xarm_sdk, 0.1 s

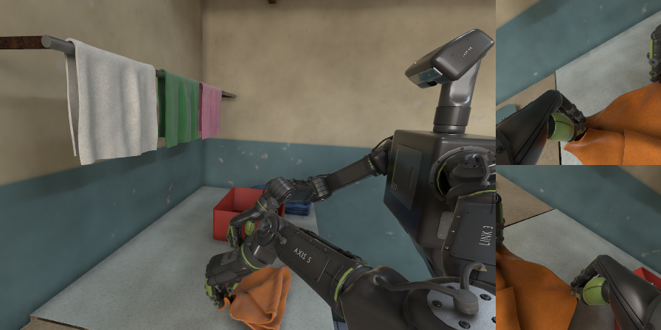R 525 36 77, 3 17 -98, 100 8 5, 0, tips 15 41 125, 22 53 126, 3 56 124, -13 48 122, -27 50 110. L 506 225 78, 6 -18 -98, -100 -9 -4, 0, tips 15 -39 125, 22 -52 126, 3 -52 125, -12 -47 121, -28 -49 110. Base. Camera 347 701 487, 23 -95 -21, -97 -24 4
right.set_servo_cartesian([525.1, 35.7, 76.9, 177.3, -9.7, 95.0])
right.set_gripper_position(0)
right.move_thumb(15.2, 40.6, 125.1)
right.move_index(21.7, 52.9, 126.4)
right.move_middle(3.3, 56.4, 124.4)
right.move_ring(-12.8, 47.6, 121.8)
right.move_little(-27.4, 50.1, 109.7)
left.set_servo_cartesian([505.8, 225.1, 77.7, -177.4, -10.6, -85.6])
left.set_gripper_position(0)
left.move_thumb(14.8, -38.8, 124.9)
left.move_index(21.9, -52.5, 126.3)
left.move_middle(3.5, -51.9, 124.5)
left.move_ring(-12.5, -47.0, 121.4)
left.move_little(-28.0, -48.9, 109.6)
base.move(0.0, 0.0, 0.0)

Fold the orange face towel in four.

right.set_servo_cartesian([525.1, 35.8, 79.6, 177.1, -9.6, 95.1])
right.move_thumb(20.1, 79.1, 104.1)
right.move_index(18.6, 29.0, 115.4)
right.move_middle(4.1, 49.1, 121.1)
right.move_ring(-12.7, 47.5, 121.8)
right.move_little(-27.3, 50.6, 109.5)
left.set_servo_cartesian([506.3, 225.2, 79.8, -177.2, -10.7, -85.9])
left.move_thumb(20.3, -77.3, 104.1)
left.move_index(18.4, -27.8, 114.1)
left.move_middle(4.6, -42.8, 119.9)
left.move_ring(-12.4, -47.0, 121.7)
left.move_little(-27.9, -48.8, 109.6)
base.move(0.0, 0.1, 0.0)
